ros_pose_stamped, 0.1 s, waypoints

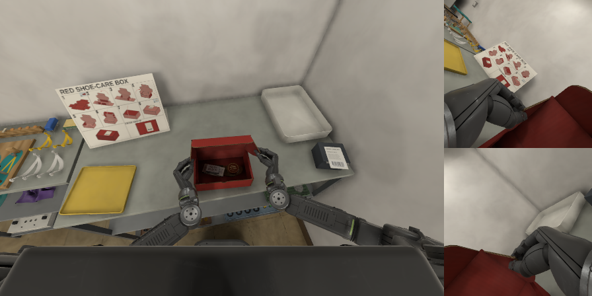R 474 -144 174, 70 71 2, 71 -70 2, 0, tips 12 31 104, 17 42 105, 3 44 105, -11 45 102, -23 44 92. L 428 122 171, 93 -38 -1, -38 -93 0, 0, tips 13 -33 104, 17 -44 106, 4 -45 105, -10 -45 102, -23 -41 92. Base. Head 0 56. Camera 123 0 713, 56 0 -83, 0 -100 0
right_pose: {position: {x: 0.4740, y: -0.1443, z: 0.1743}, orientation: {x: -0.643, y: -0.276, z: -0.662, w: 0.269}}
right_gripper: {position: 0.0000}
right_thumb: {thumb_x: 0.0124, thumb_y: 0.0310, thumb_z: 0.1045}
right_index: {index_x: 0.0171, index_y: 0.0415, index_z: 0.1049}
right_middle: {middle_x: 0.0034, middle_y: 0.0437, middle_z: 0.1048}
right_ring: {ring_x: -0.0107, ring_y: 0.0448, ring_z: 0.1025}
right_little: {little_x: -0.0234, little_y: 0.0438, little_z: 0.0919}
left_pose: {position: {x: 0.4283, y: 0.1219, z: 0.1714}, orientation: {x: 0.699, y: -0.137, z: 0.689, w: 0.135}}
left_gripper: {position: 0.0000}
left_thumb: {thumb_x: 0.0130, thumb_y: -0.0325, thumb_z: 0.1042}
left_index: {index_x: 0.0172, index_y: -0.0438, index_z: 0.1057}
left_middle: {middle_x: 0.0037, middle_y: -0.0453, middle_z: 0.1045}
left_ring: {ring_x: -0.0104, ring_y: -0.0445, ring_z: 0.1024}
left_little: {little_x: -0.0231, little_y: -0.0410, little_z: 0.0920}
base: {forward: 0.0000, left: 0.0000, turn_left: 0.000}
head: {pan: -0.001, tilt: 0.977}

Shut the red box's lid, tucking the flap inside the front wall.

right_pose: {position: {x: 0.4684, y: -0.1374, z: 0.1728}, orientation: {x: -0.656, y: -0.260, z: -0.660, w: 0.259}}
right_thumb: {thumb_x: 0.0149, thumb_y: 0.0499, thumb_z: 0.0967}
right_index: {index_x: 0.0164, index_y: 0.0325, index_z: 0.1019}
right_middle: {middle_x: 0.0039, middle_y: 0.0387, middle_z: 0.1028}
right_ring: {ring_x: -0.0106, ring_y: 0.0412, ring_z: 0.1014}
right_little: {little_x: -0.0231, little_y: 0.0421, little_z: 0.0920}
left_pose: {position: {x: 0.4285, y: 0.1182, z: 0.1712}, orientation: {x: 0.699, y: -0.137, z: 0.689, w: 0.135}}
left_thumb: {thumb_x: 0.0149, thumb_y: -0.0507, thumb_z: 0.0964}
left_index: {index_x: 0.0166, index_y: -0.0324, index_z: 0.1009}
left_middle: {middle_x: 0.0038, middle_y: -0.0424, middle_z: 0.1033}
left_ring: {ring_x: -0.0099, ring_y: -0.0416, ring_z: 0.1013}
left_little: {little_x: -0.0231, little_y: -0.0408, little_z: 0.0920}
base: {forward: 0.0000, left: -0.0007, turn_left: 0.000}
head: {pan: 0.002, tilt: 0.976}
